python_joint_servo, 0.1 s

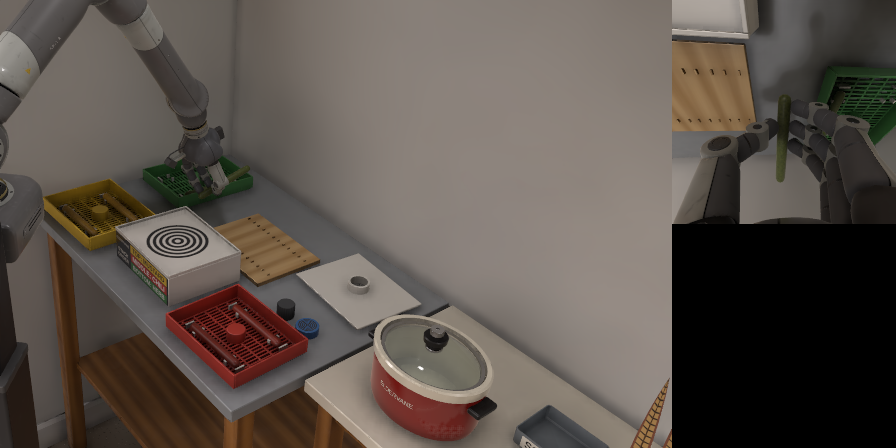R joints 30 45 -8 103 16 17 -98, 578 -372 103, 27 -19 -94, 74 67 8, 13, tips 0 -19 175, 30 17 177, 0 16 178, -30 17 178. Torso joints 897. Base. Camera -1216 -614 1085, 86 -4 -51, 1 -99 10
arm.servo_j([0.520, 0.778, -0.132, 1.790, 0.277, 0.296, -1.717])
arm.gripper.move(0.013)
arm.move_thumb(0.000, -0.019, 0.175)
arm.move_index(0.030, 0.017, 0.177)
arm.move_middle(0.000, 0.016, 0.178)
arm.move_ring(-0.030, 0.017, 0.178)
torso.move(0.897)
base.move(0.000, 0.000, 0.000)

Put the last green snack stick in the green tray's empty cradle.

arm.servo_j([0.429, 0.813, -0.156, 1.736, 0.356, 0.297, -1.710])
arm.gripper.move(0.000)
arm.move_thumb(0.000, -0.014, 0.173)
arm.move_index(0.030, 0.014, 0.177)
arm.move_middle(0.000, 0.014, 0.176)
arm.move_ring(-0.030, 0.015, 0.176)
